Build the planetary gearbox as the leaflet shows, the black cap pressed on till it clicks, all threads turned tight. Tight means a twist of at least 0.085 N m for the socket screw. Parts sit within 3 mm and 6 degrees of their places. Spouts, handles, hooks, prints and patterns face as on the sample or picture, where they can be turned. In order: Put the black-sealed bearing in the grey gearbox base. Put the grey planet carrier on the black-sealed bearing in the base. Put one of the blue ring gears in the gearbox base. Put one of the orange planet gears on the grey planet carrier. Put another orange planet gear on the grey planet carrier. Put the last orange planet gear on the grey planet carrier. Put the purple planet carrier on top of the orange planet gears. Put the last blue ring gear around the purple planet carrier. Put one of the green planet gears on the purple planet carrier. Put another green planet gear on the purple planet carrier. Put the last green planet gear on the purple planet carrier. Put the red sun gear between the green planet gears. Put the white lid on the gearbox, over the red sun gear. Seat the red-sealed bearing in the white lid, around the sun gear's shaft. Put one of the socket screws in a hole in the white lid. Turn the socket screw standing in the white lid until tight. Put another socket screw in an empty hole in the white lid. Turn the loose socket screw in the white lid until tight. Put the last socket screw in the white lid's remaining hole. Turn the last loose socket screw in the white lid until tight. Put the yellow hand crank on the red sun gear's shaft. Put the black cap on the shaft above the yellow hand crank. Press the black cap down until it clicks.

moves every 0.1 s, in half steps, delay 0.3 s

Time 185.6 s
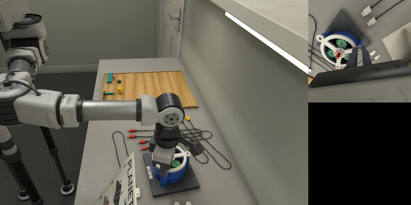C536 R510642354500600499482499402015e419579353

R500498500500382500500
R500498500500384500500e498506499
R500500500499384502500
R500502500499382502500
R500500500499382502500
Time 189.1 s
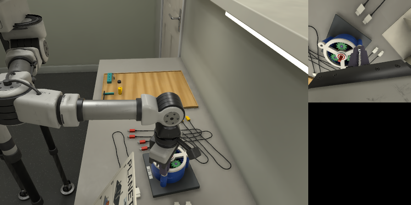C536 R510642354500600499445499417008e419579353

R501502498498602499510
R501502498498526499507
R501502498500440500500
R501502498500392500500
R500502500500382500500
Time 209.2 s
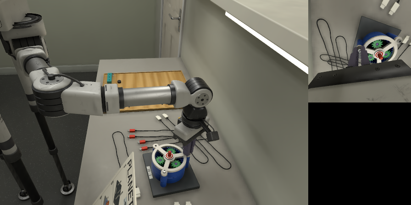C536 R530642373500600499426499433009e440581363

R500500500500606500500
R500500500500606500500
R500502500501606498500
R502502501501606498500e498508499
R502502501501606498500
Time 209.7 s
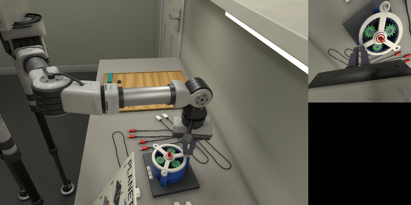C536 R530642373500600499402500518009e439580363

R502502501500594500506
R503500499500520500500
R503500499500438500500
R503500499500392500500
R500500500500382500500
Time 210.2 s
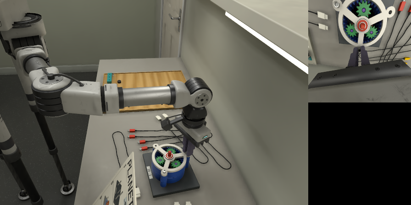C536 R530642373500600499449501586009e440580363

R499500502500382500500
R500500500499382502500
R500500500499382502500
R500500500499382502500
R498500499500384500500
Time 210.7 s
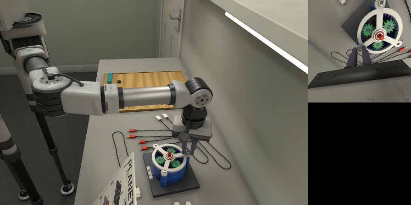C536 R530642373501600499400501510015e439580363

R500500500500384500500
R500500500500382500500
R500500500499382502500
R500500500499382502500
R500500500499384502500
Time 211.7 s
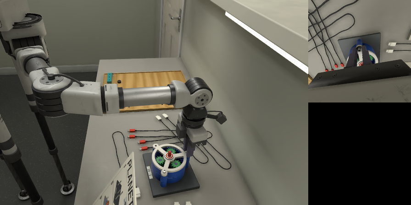C536 R530642373501600499540499408015e440581363

R500500500500384500500
R500500500500382500500
R500500500499382502500
R500500500499384502500
R500500500499384502500
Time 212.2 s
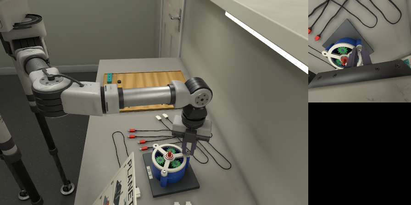C536 R530642373501600499599499488015e439581363

R500500500499382502500
R500500500499382502500
R500500500499382502500
R500500500499390502500
R500500500500430500500
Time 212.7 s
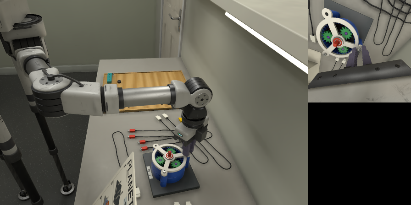C536 R530642373501600499560501580015e439581363

R500500500500472500500
hold
hold
R500500500500546500485
R500500500500592500500e502508501
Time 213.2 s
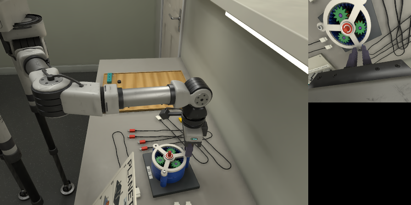C536 R530642373501600499502501600015e439581362

R500500500501616498500
R500500500501618498500
R500500500501618498500
R500500500501618498500
R500500500501616498500
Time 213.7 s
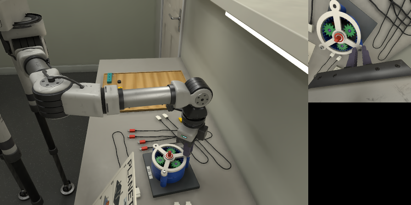C536 R530642373501600499560501580011e440582363

R500500500501616498500
R500500500501618498500
R500500500501618498500
R500500500501616498500
R500500500501616498500
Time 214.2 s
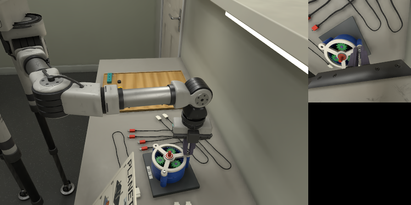C536 R530642373500600499599500489009e439581363

R502500501500618500500
R503500499500618500500
R503500499501618498500
R503500499499618497500e498504499
R503500499499618497500
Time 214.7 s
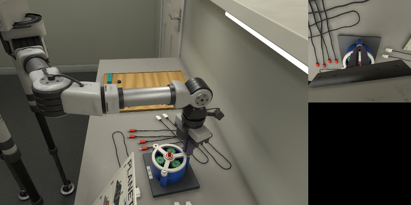C536 R530642373500600499541499409009e440581363

R503500499499616497500
R501500498499616497500
R501500498501618498500
R501500498501618498500
R501500498500618500500
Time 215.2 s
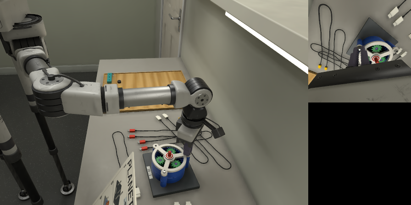C536 R530642373500600499442499418009e440581363

R501500498500616500500
R501500498498616499500e500506500
R501500498498618499500
R501500498499618497500
R501500498501618498500
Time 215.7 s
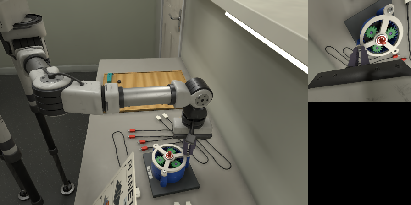C536 R530642373500600499400500508009e440580363

R501500498501602498510
R501500498500526500507
R501500498500440500500
R501500498500392500500
R501500498500382500500
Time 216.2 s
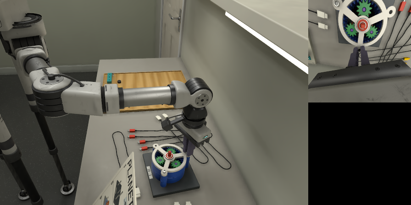C536 R530642373500600499448501586009e440581363

R500500500499382502500
R499500502497382501500
R499500502500382500500
R500500500500382500500
R500500500499382502500
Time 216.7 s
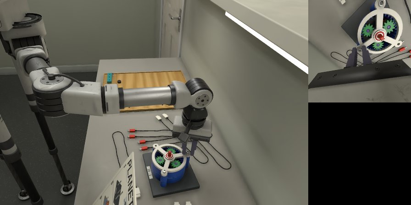C536 R530642372500600499401500510016e440581363

R500500500499382502500
R500500500499384502500
R500500500500384500500
R500500500500382500500
R500500500500382500500
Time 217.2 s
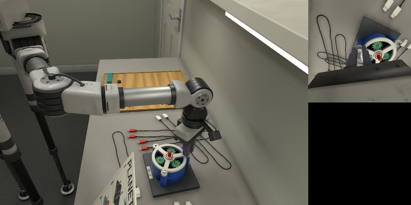C536 R530642373500600499441499419016e440580363

R500500500499382502500
R500500500499384502500
R500498500499384502500e500510500
R500498500500382500500
R500500500500382500500
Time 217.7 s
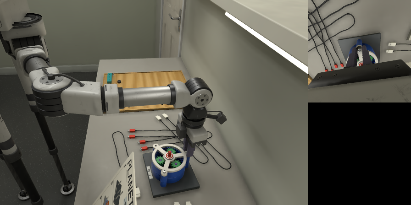C536 R530642373500600499540499409016e440580363

R500500500499384502500
R500500500499384502500
R500500500499382502500
R500500500499382502500
R500500500499382502500
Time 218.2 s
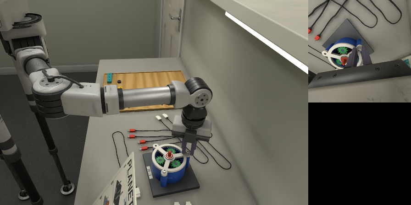C536 R530642373500600499599499488016e439582362

R500500500502384501500
R500500500502384501500
R500500500499382502500
R500498500497390501500
R500498500500428500500
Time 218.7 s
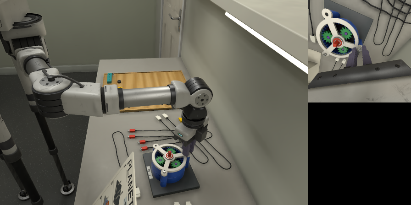C536 R530642373500600499561500579016e439581363

hold
R500502500500496500500
hold
R500500500500508500485
R500500500500546500500
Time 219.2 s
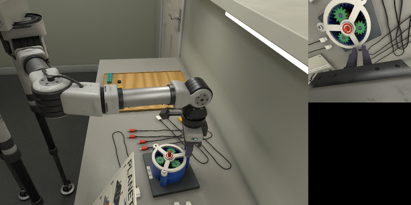C536 R530641373501600499502501600016e439581362

R500500500500588500500
R500500500500612500500
R501500498501616498500
R500500500501618498500
R500500500501618498500
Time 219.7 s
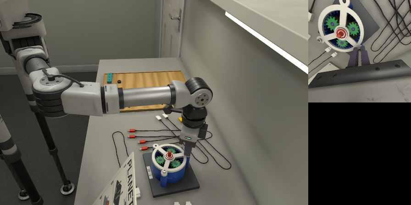C536 R530642373500600499542501591009e440581363

R500500500500618500500e502506501
R500500500500616500500
R500500500501616498500
R501500498499618497500
R501500498499618497500
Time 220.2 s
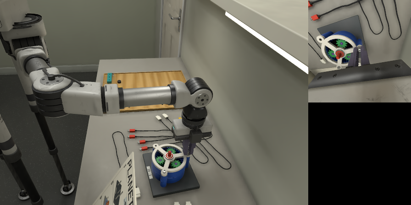C536 R530642373500600499600500510008e440581363

R501500498501618498500
R500500500501618498500
R500500500500618500500e500506500
R501500498500616500500
R501500498498616499500
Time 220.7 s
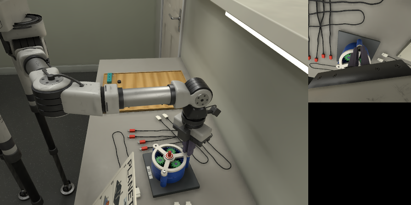C536 R530642373500600500559499419008e439581363

R501500498499618497500
R501500498499612497500
R501500498500586500500
R501500498500558500500
R501500498500542500500
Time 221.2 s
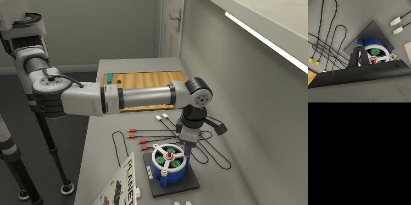C536 R530642373500600499460500408008e439581363

R501500498498540499500
R501500498498540499500
R501500498501544498500
R501500498501568498500
R501500498500596500500
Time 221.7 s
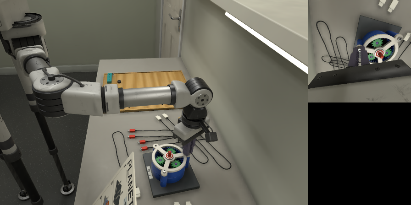C536 R530642373500600499421499438008e440581363

R501500498498612499500
R501500498498618499500
R501500498501618498500
R501500498501618498500
R501500498501618498500
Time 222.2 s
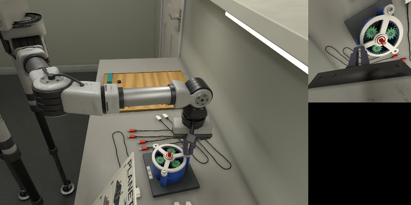C536 R530642373500600499400500508008e440580363

R501500498498602499510e502502501
R501500498498524499507
R501500498500440500500
R501500498500392500500
R500500500499382502500
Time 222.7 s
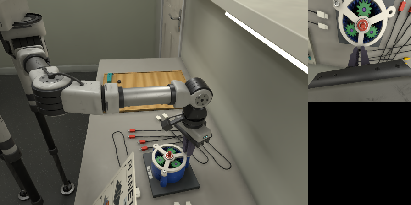C536 R530642373500600499448501586008e440580363

R499500502499382502500
R499500502499382502500
R500500500500382500500
R500500500500382500500
R500500500500384500500
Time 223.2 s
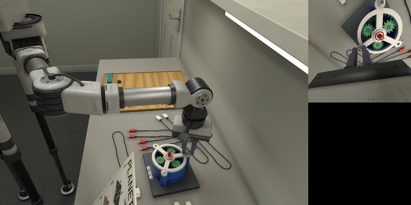C536 R530642373500600499400500510015e440580363

R500500500499384502500
R500500500499382502500
R500500500499382502500
R500500500500384500500
R500500500500384500500
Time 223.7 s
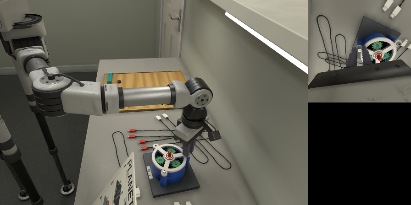C536 R530642373500600499441499419015e440580363

R500500500500382500500
R500502500499382502500
R500502500499382502500
R500500500499382502500
R500500500500384500500
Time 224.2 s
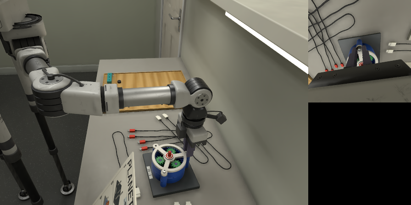C536 R530642373501600499540499408015e439581363

R500500500500384500500
R500500500499382502500e500508500
R500500500499382502500
R500500500499384502500
R500500500499384502500
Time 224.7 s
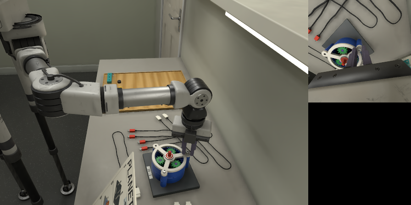C536 R530642373501600499599499488015e439581362

R500498500499382502500
R500500500499382502500
R500500500500382500500
R500500500500390500500
R500500500499430502500
